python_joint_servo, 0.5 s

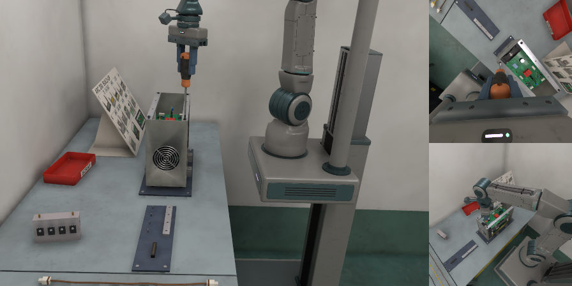R joints -29 -4 -11 104 -1 79 -33, 411 108 405, 1 0 -100, 77 -63 0, 31. Torso joints 505. Base. Camera 388 1250 639, -6 -92 -38, -100 4 6
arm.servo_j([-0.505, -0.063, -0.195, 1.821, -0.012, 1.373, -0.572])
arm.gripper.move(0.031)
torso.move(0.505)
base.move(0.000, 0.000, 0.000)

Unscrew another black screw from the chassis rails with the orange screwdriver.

arm.servo_j([-0.528, -0.058, -0.211, 1.818, -0.014, 1.375, -1.623])
arm.gripper.move(0.022)
